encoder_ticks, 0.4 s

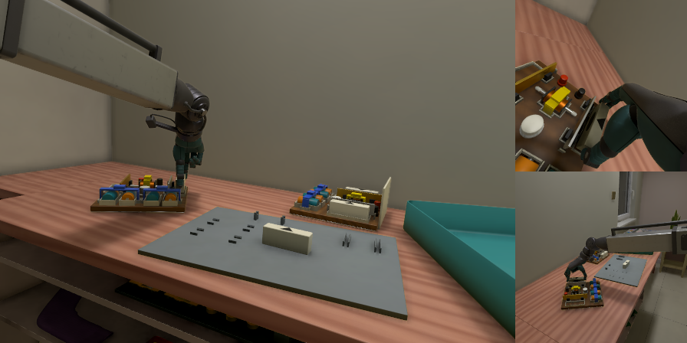R joints 20 79 269 28 -51 -46, 841 -203 55, -1 3 -100, 97 25 0, 83, tips 15 -3 122, 24 95 122, 6 93 123, -8 28 64, -17 31 57. Torso joints 703. Base. Camera -6 -466 244, 98 7 -18, 8 -99 6
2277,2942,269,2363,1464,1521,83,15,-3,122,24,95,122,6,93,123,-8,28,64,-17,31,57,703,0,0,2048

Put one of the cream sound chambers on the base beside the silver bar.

2277,2934,271,2366,1472,1515,68,16,20,122,24,85,124,6,84,123,-8,29,64,-16,31,58,703,0,0,2048
